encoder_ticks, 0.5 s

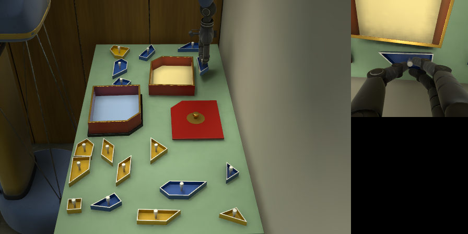R joints 90 -3 -125 61 -58 15 68, 883 113 901, 0 0 -100, 0 100 0, 3, tips 0 -14 176, 15 15 179, -15 9 178. Torso joints 882. Base. Camera 633 -1665 1955, 5 78 -62, 100 -5 2
3069,2019,627,2745,1384,2223,2826,3,0,-14,176,15,15,179,-15,9,178,882,0,0,2048

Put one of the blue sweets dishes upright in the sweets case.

3092,2027,642,2763,1363,2233,2827,0,0,-11,175,15,10,177,-15,9,177,882,0,0,2048
